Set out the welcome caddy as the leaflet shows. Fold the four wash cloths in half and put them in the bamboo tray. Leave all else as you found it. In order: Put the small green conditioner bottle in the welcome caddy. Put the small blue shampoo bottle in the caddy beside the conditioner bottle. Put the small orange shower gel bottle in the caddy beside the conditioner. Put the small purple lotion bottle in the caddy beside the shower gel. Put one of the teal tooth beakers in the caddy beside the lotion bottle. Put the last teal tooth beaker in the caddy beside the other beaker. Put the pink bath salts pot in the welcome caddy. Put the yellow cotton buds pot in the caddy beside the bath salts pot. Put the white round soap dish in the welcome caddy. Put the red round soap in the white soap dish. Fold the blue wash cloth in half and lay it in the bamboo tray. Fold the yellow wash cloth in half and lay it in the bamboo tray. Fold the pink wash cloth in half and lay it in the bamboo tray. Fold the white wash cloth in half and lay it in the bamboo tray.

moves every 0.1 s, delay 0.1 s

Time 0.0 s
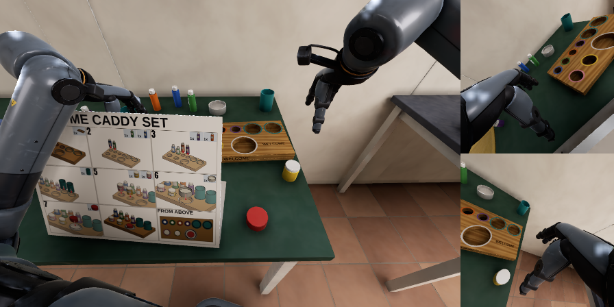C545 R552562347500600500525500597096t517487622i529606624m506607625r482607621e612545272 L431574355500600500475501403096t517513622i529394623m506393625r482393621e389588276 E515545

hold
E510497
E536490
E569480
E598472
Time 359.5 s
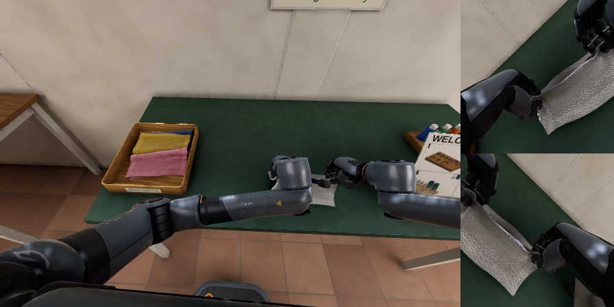C550 R590638337500600501493499600001t518543621i525561625m506560625r487554621e626537248 L545637339501600500486501401000t518455620i525439624m506440624r487444621e455607290 E504550

R488478505e498490500 L487477505500500501500e490491513
R486478506 L487478505e487487516
R486478506 L486479506e485484517
R486479505499501500500 L485479506e485484516
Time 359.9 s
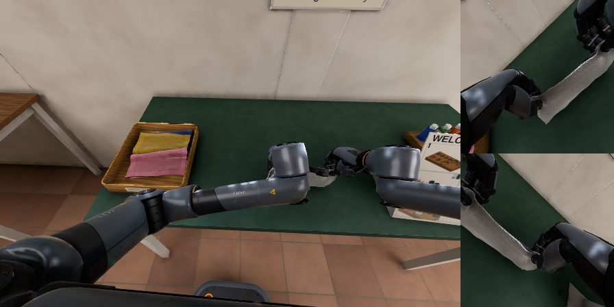C550 R585628339500600501493499600001t518543621i525561625m506560625r487554621e625533247 L540627341500600501486501401000t518455620i525439624m506440624r487444621e451603295 E504550

R485480505 L485480505e486489511
R483481505 L484482504499500501500e488494506
R481483504 L482484504e487497503
R480486504 L480486504e485498501
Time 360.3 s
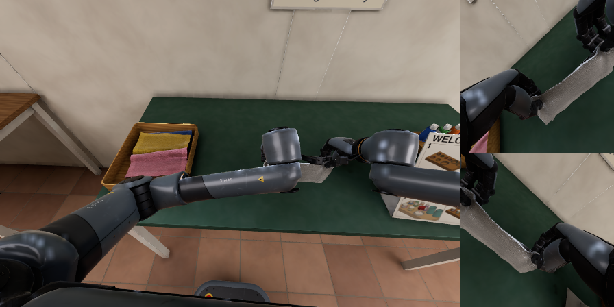C550 R578619341500600500494500600001t518543621i525561625m506560625r487554621e625531249 L533618343500600500486500401000t518455620i525439624m506440624r487445621e444598301 E504550

R479489504 L478489503
R477490503 L477491502
R475493502 L475493503
R475495502 L474495502
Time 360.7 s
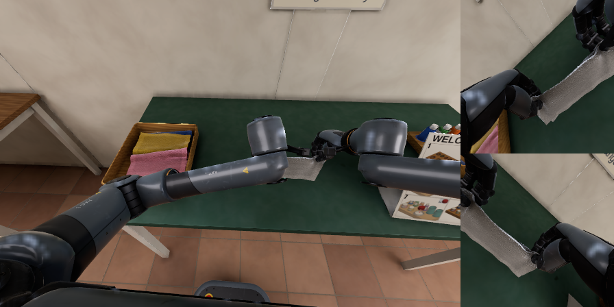C550 R568614343500600500494500600001t518543621i525561625m506560625r487554621e623530255 L524613345500600500486500401000t518455620i525439624m506440624r487445621e436598299 E504550

R474495502 L474495502
R474495502 L474496502
R474495502 L474496502
R473495502 L474495501
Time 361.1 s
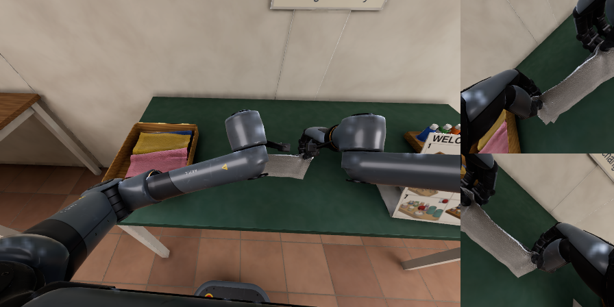C550 R557612344500600500494500600001t518543621i525561625m506560625r487554621e621531263 L512612345500600500486500401000t518455620i525439624m506440624r487445621e427599297 E504550

R474496502 L474495501e478497494
R475496501 L475496502
R477496501 L477496502
R479496501e490496517 L479496501
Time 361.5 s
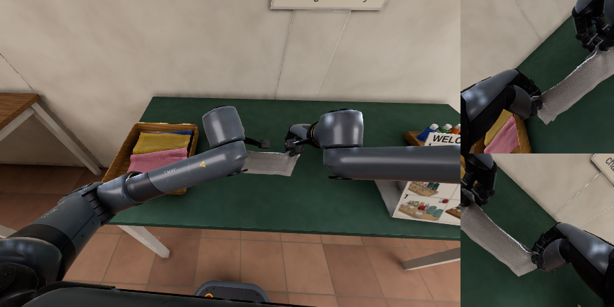C550 R548611344500600500494500600001t518543621i525561625m506560625r487554621e619531269 L503610346500600500486500401000t518455620i525439624m506440624r487445621e420598294 E504550

R482496502 L482496501
R483497501 L484497501
R485498501 L485497501
R488497501 L487498501
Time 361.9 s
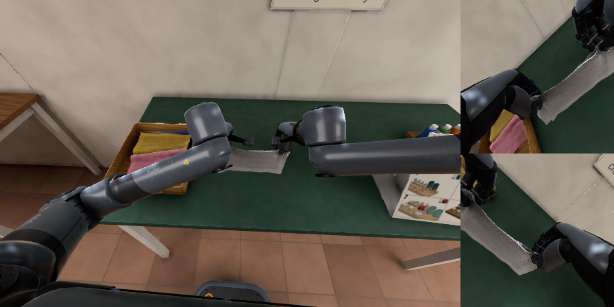C550 R539610345500600500494500600001t518543621i525561625m506560625r487554621e615530276 L495608347499600500486500401000t518455620i525439624m506440624r487445621e414598291 E504550

R490498500 L490498501
R493499500 L493498500
R496499500 L496499500
hold
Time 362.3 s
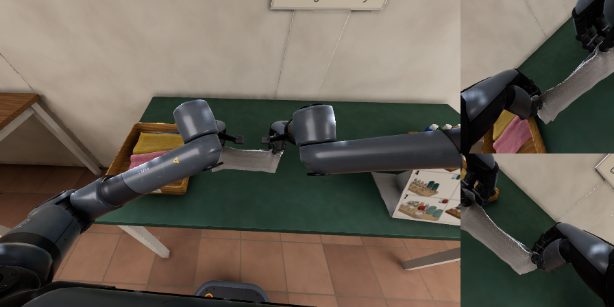C550 R535609345500600500494500600001t518543621i525561625m506560625r487554621e612530279 L490607347499600500486500401000t518455620i525439624m506440624r487445621e411598289 E504550

hold
R501500500
hold
hold
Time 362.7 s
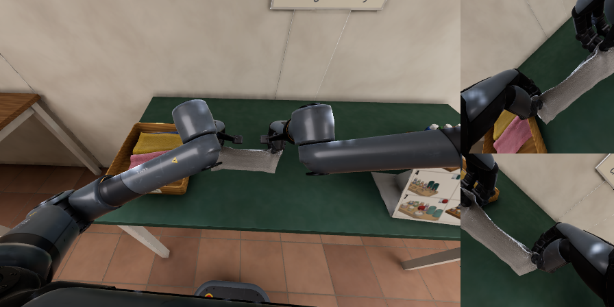C550 R535609345500600500494500600001t518543621i525561625m506560625r487554621e612530279 L490608347499600500486500401000t518455620i525439624m506440624r487445621e411598289 E504550

hold
hold
hold
hold
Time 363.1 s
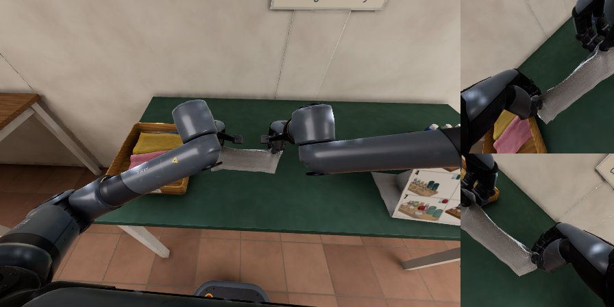C550 R535609345500600500494500600001t518543621i525561625m506560625r487554621e612530279 L490608347499600500486500401000t518455620i525439624m506440624r487445621e411598289 E504550

hold
hold
R496500500 L496500500
R493499500 L493500500
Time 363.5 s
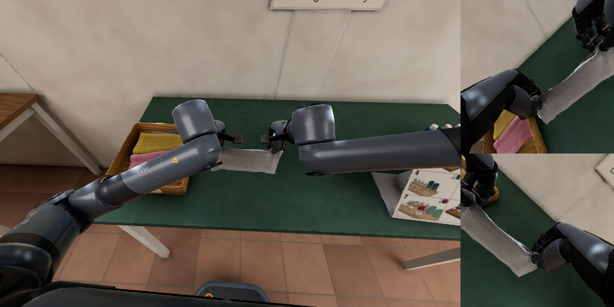C550 R535609345500600500494500600001t518543621i525561625m506560625r487554621e612530280 L490608347499600500486500401000t518455620i525439624m506440624r487445621e410598289 E504550

R489499500 L489500500
R487499501 L487499500
R485500501 L485499501
R483500500 L483500501
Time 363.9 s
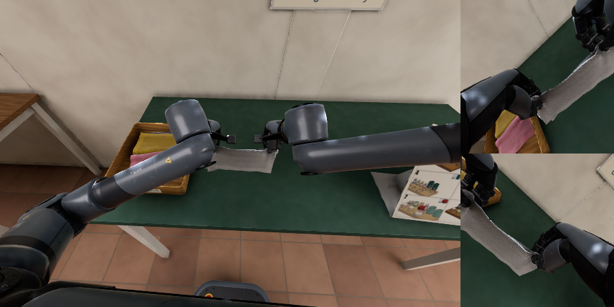C550 R531608346500600500494500600001t518543621i525561625m506560625r487554621e610530282 L486607347499600500486500401000t518455620i525439624m506440624r487445621e408597287 E504550

R480499500e486497514 L480500501
R478498501500499500500 L478500501500500499500
R475499501 L475499501e482495485
R473499500 L473499501e481493483
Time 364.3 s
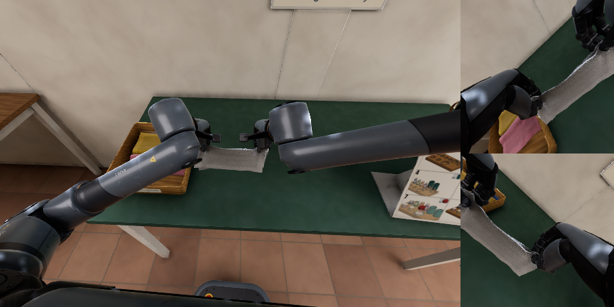C550 R522608346500600500494500600001t518543621i525561625m506560625r487554621e604529288 L477607348500600500486500401000t518455620i525439624m506440624r487445621e402597282 E504550

R472498501 L472499501e482493482
R471499501 L471500501
R470499501 L470500501500499500500
R470498501500499500500 L471500501
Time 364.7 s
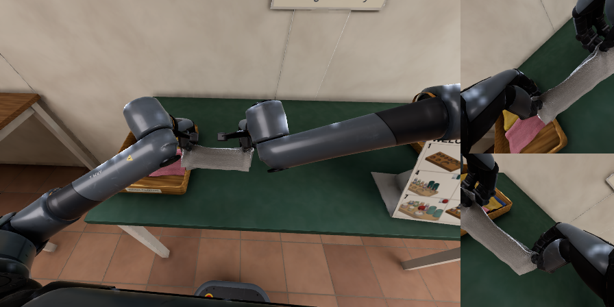C550 R509608346500600500494500600001t518543621i525561625m506560625r487554621e593530298 L464607348500600500486500401000t518455620i525439624m506440624r487445621e392594272 E504550

R471498501 L471499502
R471499501e475500513 L471499502
R471499501e474499512 L471500501
R470499501e474501511 L470500501
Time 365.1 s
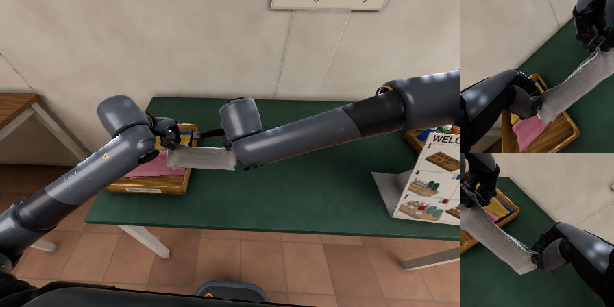C550 R496607347501600500493500600001t518543621i525561625m506560625r487554621e582531304 L451607349501600500486500401000t518455620i525439624m506440624r487445621e387591263 E504550

R470499501e474503510 L470500501
R471500501500499501500e473504509 L471500501
R471500501e475502507 L471500502
R472501501 L472501502
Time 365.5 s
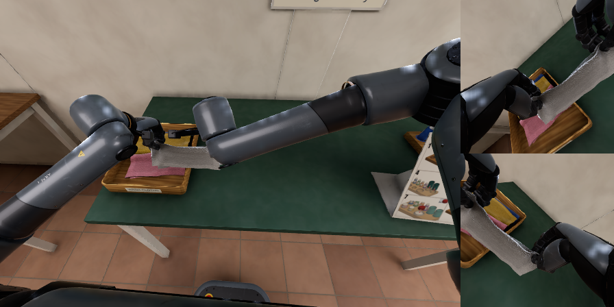C550 R485607348500600500492500600001t518543621i525561625m506560625r487554621e573532307 L440607349501600500486500401000t518455620i525439624m506440624r487445621e384590257 E504550

R472501501 L471501501
R471500501 L471500501
R470500501 L471501501
R470500501 L471500501
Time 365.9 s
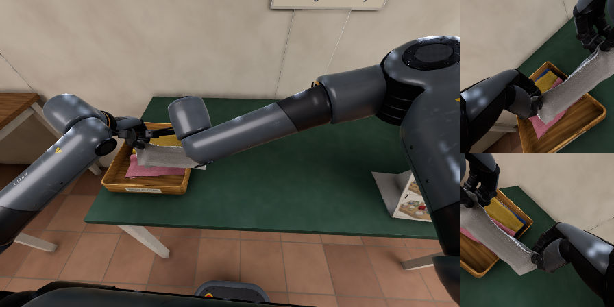C550 R472607348500600500492500600001t518543621i525561625m506560625r487554621e562533309 L428607350501600500486500401000t518455620i525439624m506440624r487445621e382588251 E504550

R471500501e471502501 L470500501
R471500501 L471501501
R471501501 L471501501
R471501500 L471501501
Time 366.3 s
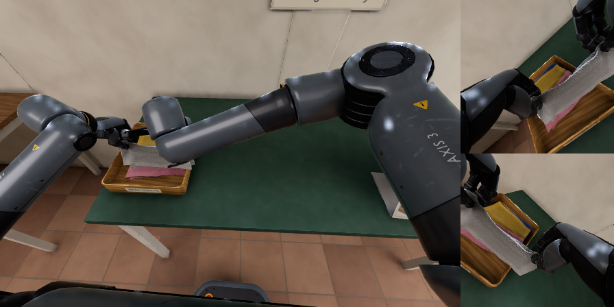C550 R460608349500600500492500600001t518543621i525561625m506560625r487554621e550535310 L415608351501600500486500401000t518455620i525439624m506440624r487445621e381587246 E504550

R474502500 L473502501
R477504501 L477505501
R483507501 L483508500
R488511500 L489511500
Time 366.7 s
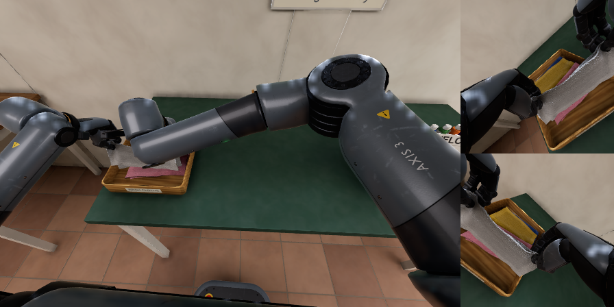C550 R448609349500600500492500600001t518543621i525561625m506560625r487554621e539539309 L404609351501600500486500401000t518455620i525439624m506440624r487445621e381587243 E504550

R493513499e489506498 L493513500
R496514499e492503498 L496513499
R499514499e495504499 L499513499
R500512499e499506500 L500513499
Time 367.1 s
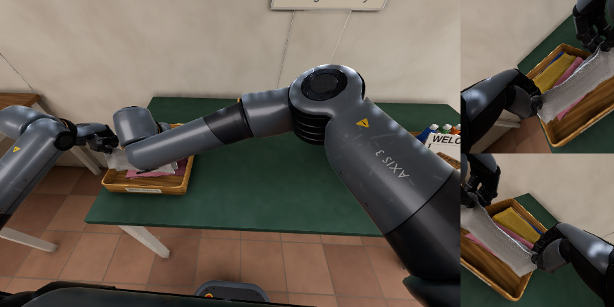C550 R444615349500600500492500600001t518543621i525561625m506560625r487554621e533541308 L400615351500600500486500401000t518455620i525439624m506440624r487445621e382589241 E504550

R501510499e498506500 L500511499
R500509499e499506500 L500508499e501502496
R500505499 L501504499
hold
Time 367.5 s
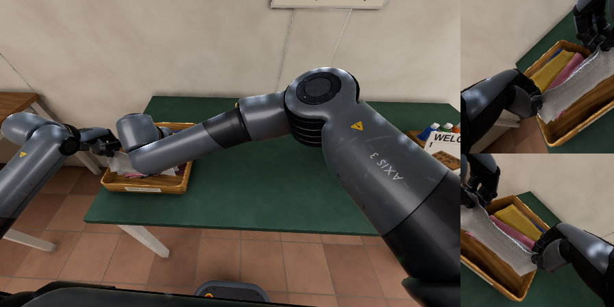C550 R444619349500600500492500600001t518543621i525561625m506560625r487554621e533543308 L399619351500600500487500401000t518455620i525439624m506440624r487445621e382589240 E504550

hold
hold
hold
hold
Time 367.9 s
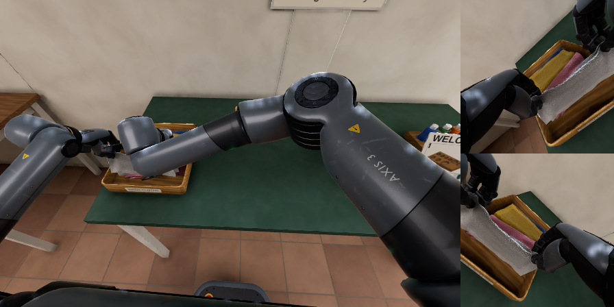C550 R444619349500600500492500600001t518543621i525561625m506560625r487554621e533544308 L400619351500600500487500401000t518455620i525439624m506440624r487445621e382590240 E504550

hold
hold
hold
hold
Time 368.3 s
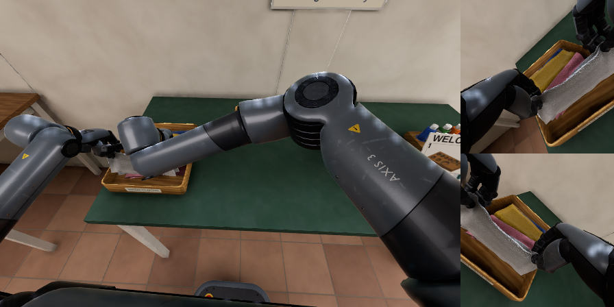C550 R444619349500600500492500600001t518543621i525561625m506560625r487554621e533544308 L400619351500600500486500401000t518455620i525439624m506440624r487445621e382590240 E504550

L500500500
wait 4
R500501500 L500501500
R501503500 L501503500
R501505500 L501505500
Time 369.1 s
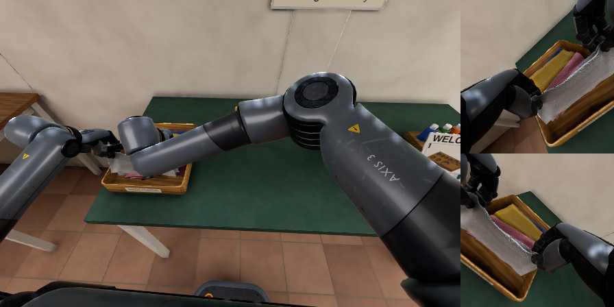C550 R444619349500600500492500600001t518543621i525561625m506560625r487554621e533544308 L400619351500600500486500401000t518455620i525439624m506440624r487445621e382590240 E504550

R501507499 L501506499
R501508499 L501508499501499500500
R502509500 L501509500
R502510501 L501510501500500500500
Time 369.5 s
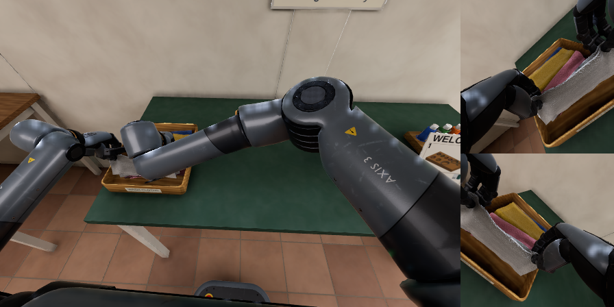C550 R445623349500600500492500600001t518543621i525561625m506560625r487554621e533546308 L400623351501600501487501401000t518455620i525439624m506440624r487445621e383591239 E504550

R501511502499501499500 L501511502
R500511503 L501512503499500500500
R500511504498500500500 L501511503498500500500
R501510505 L501510504498500501500
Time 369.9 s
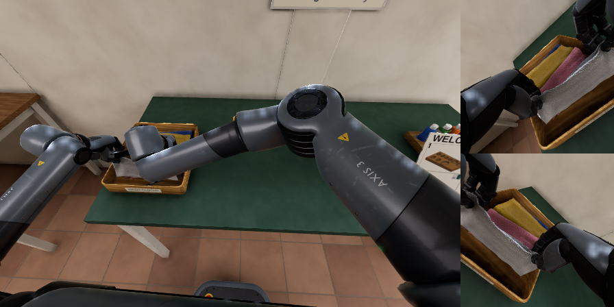C550 R445628350501600498493502600001t518543621i525561625m506560625r487554621e532549307 L400628352500600499487499401000t518455620i525439624m506440624r487445621e384592240 E504550

R501509506498500500500 L500510506498500501500
R501509507 L500509508
R501508508498500500500 L500507508499500500500
R500507509 L501506509498500500500
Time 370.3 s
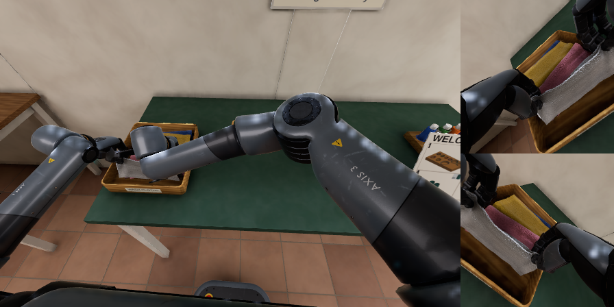C550 R445631352501600496493504600001t518543621i525561625m506560625r487554621e531551307 L400632354500600497487497401000t518455620i525439624m506440624r487445621e384593243 E504550

R500505510499500500500 L501506510
R501505510499500500500 L501506511499500500500
R501506510498500500500 L501506510498500501500
R501506510e496511498 L500505510
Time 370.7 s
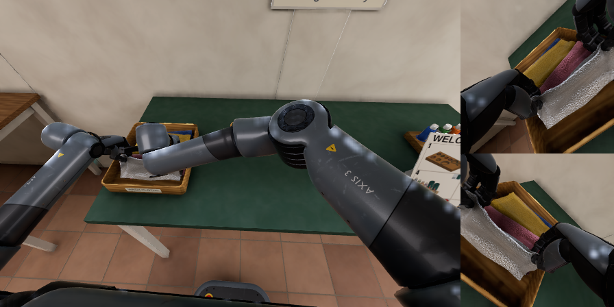C550 R445634356501600494493506600001t518543621i525561625m506560625r487554621e529554306 L401634359500600494487494401000t518455620i525439624m506440624r487445621e385593248 E504550

R501505511499500500500e499513497 L500505510499500500500
R501505510499499500500 L501506510499500500500
R501505509499500500500 L501505509499500500500
R501504507499500500500 L501504508499500500500
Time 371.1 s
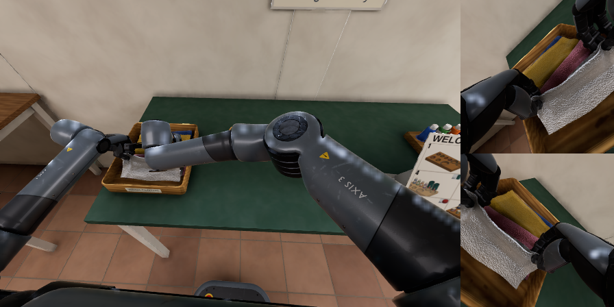C550 R446637361501600491493509599001t518543621i525561625m506560625r487554621e527559305 L401637363499600492487491401000t518455620i525439624m506440624r487445621e386594254 E504550

R500503506499500500500 L500503506
R500503505 L500502504
R500502503 L500502503499500500500
hold
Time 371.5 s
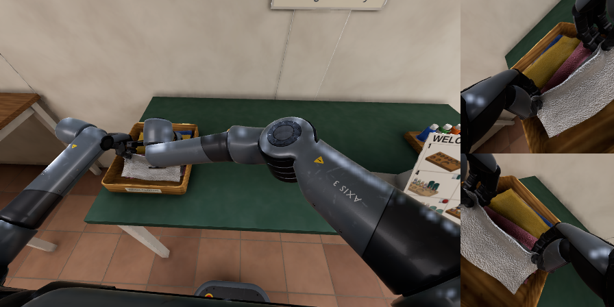C550 R446638363501599490493510599001t518543621i525561625m506560625r487554621e526561304 L401638365499600491487491401000t518455620i525439624m506440624r487445621e387594256 E504550

hold
hold
R501500501t503523489i499482493m500490496 L500499501501500500500t502484492i499515494m500508497
R500500502t501510496i499489497m500495498r500503500 Lt502486494i499514496m500507498
R500500503501500500500t500495501i500498499m500500499r499507500 L501500502501500500500t501492497i499511497m500505498r500498500
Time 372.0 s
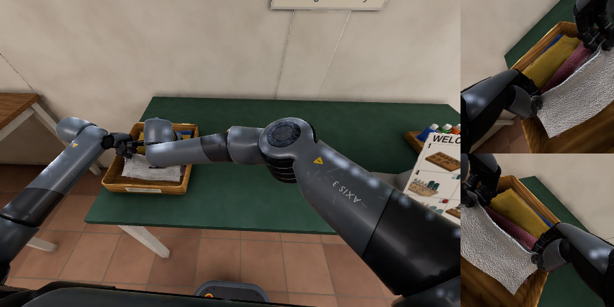C550 R446638364501600490493510599001t518542621i525561625m506560625r487554621e525561304 L401638366499600490487490401000t518455620i525439624m506440624r487445621e387594257 E504550

R500499502t499490502i500500499m500501500 L501499503502500500500t500504501i500504499m500500499r500495500
R501499502501500501500t499485502i500505500m500506500r499508500 L500499503t499515503i500497500m500495500r499491500
R501498503502500501500t499490501i500503500m500503500r500503500 L500499502501500500500t499513503i500499500m500498500r500495500
R500498503t500491501i501507501m500507500r499507500 L501499503501500500500t499517503i501492501m500493501r499492500
